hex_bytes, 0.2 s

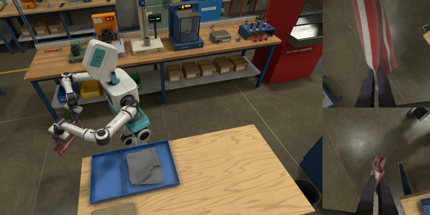R -736 1165 1047, -20 98 -3, 93 18 -32, 9. L -804 1166 833, -44 90 4, 85 43 -31, 8. Base. Camera 1386, -3 70 71, 100 4 0

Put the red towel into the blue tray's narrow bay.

8008008007FD7FD7F6F438007FA7FD800800800F5E8AC808987
